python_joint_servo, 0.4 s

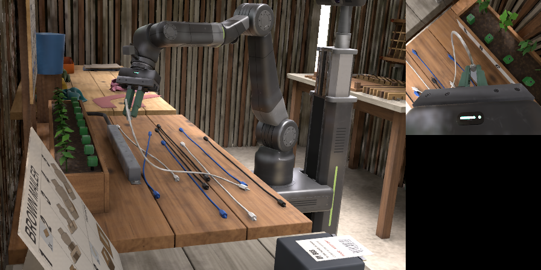R joints -24 30 60 16 64 -33, 636 253 998, 30 41 -86, 81 -59 0, 13. Torso joints 277. Base. Camera 843 1543 1275, -30 -92 -25, -95 30 5
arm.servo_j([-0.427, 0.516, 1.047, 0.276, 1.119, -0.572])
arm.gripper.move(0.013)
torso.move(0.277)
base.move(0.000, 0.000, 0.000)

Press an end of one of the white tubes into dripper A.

arm.servo_j([-0.521, 0.657, 0.934, 0.267, 0.857, -0.413])
arm.gripper.move(0.000)
